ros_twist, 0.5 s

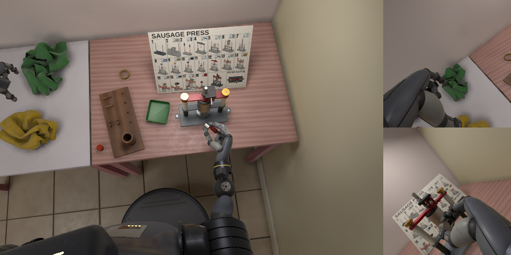R 419 -262 931, 82 54 -19, 56 -83 5, 11, tips 15 34 124, 24 59 125, 6 61 125, -10 43 56, -22 41 51. L 599 360 1072, 0 0 -100, -100 0 0, 56, tips 15 2 124, 15 -95 125, 6 -43 74, -10 -40 66, -21 -39 60. Base. Camera 169 -174 1869, 27 -3 -96, -11 -99 0

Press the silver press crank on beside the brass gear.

right_twist: {linear: {x: 0.018, y: -0.013, z: 0.029}, angular: {x: 0.76, y: -0.02, z: -0.77}}
right_gripper: {position: 0.000}
right_thumb: {thumb_x: -0.001, thumb_y: -0.007, thumb_z: 0.003}
right_index: {index_x: 0.002, index_y: 0.002, index_z: 0.002}
right_middle: {middle_x: 0.000, middle_y: 0.000, middle_z: 0.000}
right_ring: {ring_x: 0.000, ring_y: 0.000, ring_z: 0.000}
right_little: {little_x: 0.000, little_y: 0.000, little_z: 0.000}
left_twist: {linear: {x: 0.000, y: 0.000, z: 0.000}, angular: {x: 0.00, y: 0.00, z: 0.00}}
left_gripper: {position: 0.055}
left_thumb: {thumb_x: 0.000, thumb_y: 0.000, thumb_z: 0.000}
left_index: {index_x: 0.000, index_y: 0.000, index_z: 0.000}
left_middle: {middle_x: 0.000, middle_y: 0.000, middle_z: 0.000}
left_ring: {ring_x: 0.000, ring_y: 0.000, ring_z: 0.000}
left_little: {little_x: 0.000, little_y: 0.000, little_z: 0.000}
cmd_vel: {linear: {x: 0.000, y: 0.000}, angular: {z: 0.000}}
